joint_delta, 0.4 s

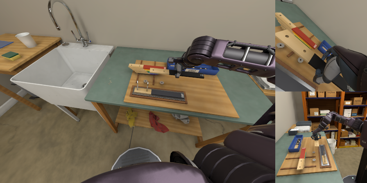R joints 125 71 -117 127 66 -79 77, 456 -277 986, 1 0 -100, 94 -34 1, 19, tips 14 17 91, 15 59 92, 6 38 53, -9 35 47, -18 36 43. Torso joints 590. Base. Camera 125 -17 1304, 61 -11 -79, -18 -98 0

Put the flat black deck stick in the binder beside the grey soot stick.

R579366406577528516692485t500509497i502488495m500500500r500500500l500500500 B500500500
